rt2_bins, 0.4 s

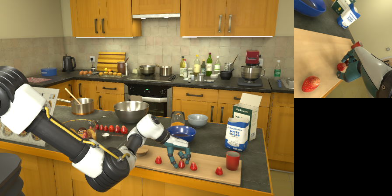R 401 -648 31, -11 -20 -97, 36 -92 15, 21, tips 15 22 124, 16 71 125, 6 44 74, -10 40 66, -21 39 59. Base. Camera -546 -539 557, 97 3 -25, 3 -100 -1

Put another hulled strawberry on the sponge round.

0 128 128 128 128 128 128 255 128 133 128 128 124 128 128 128 128 128 128 128 128 128 128 128 128 128
